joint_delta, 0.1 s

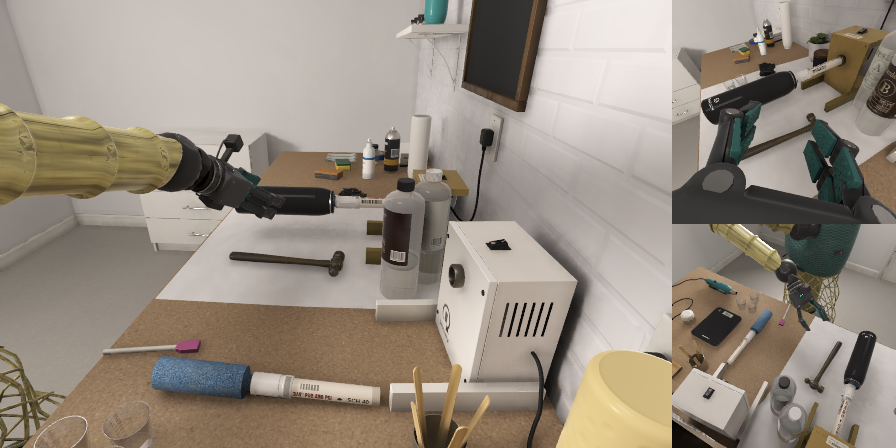R joints 169 71 4 131 52 23 81, 683 -354 231, 79 33 -52, 15 -92 -36, 68. Torso joints 620. Camera 346 -1000 504, 58 70 -43, 77 -64 -1

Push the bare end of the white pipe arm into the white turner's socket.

R502552527499571584423500
